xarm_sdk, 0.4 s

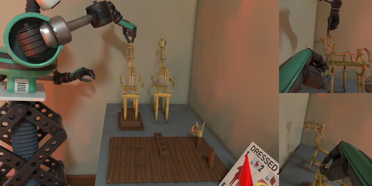R 565 179 447, 21 18 -96, 91 -39 13, 0, tips 15 35 124, 16 55 126, 7 45 63, -10 42 57, -21 39 53. L 337 238 221, 60 -73 -33, -65 -20 -74, 13, tips 15 -33 124, 21 -61 125, 4 -61 125, -12 -62 122, -28 -63 109. Base. Camera 42 -1172 524, 39 88 -26, 92 -39 4
right.set_servo_cartesian([565.2, 179.3, 447.4, 172.4, -14.5, 68.8])
right.set_gripper_position(0)
right.move_thumb(14.6, 35.2, 124.4)
right.move_index(16.1, 54.8, 126.3)
right.move_middle(6.8, 45.0, 62.9)
right.move_ring(-9.7, 41.9, 57.0)
right.move_little(-21.2, 39.3, 53.3)
left.set_servo_cartesian([336.6, 238.0, 220.5, -114.2, -36.0, -125.6])
left.set_gripper_position(118)
left.move_thumb(15.3, -32.8, 124.2)
left.move_index(20.9, -61.0, 125.4)
left.move_middle(4.1, -61.1, 125.1)
left.move_ring(-12.5, -61.6, 121.8)
left.move_little(-27.7, -63.4, 109.3)
base.move(0.0, 0.0, 0.0)

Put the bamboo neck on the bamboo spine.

right.set_servo_cartesian([569.8, 158.9, 467.9, 172.4, -14.5, 68.8])
right.set_gripper_position(89)
right.move_thumb(14.8, 26.2, 124.4)
right.move_index(15.1, 65.6, 125.1)
right.move_middle(6.8, 43.0, 65.9)
right.move_ring(-9.7, 39.9, 58.9)
right.move_little(-21.5, 39.7, 55.2)
left.set_servo_cartesian([336.6, 237.8, 220.7, -114.2, -36.0, -125.4])
left.set_gripper_position(119)
left.move_thumb(15.4, -32.5, 124.3)
left.move_middle(4.1, -60.9, 124.4)
left.move_ring(-12.5, -60.9, 121.8)
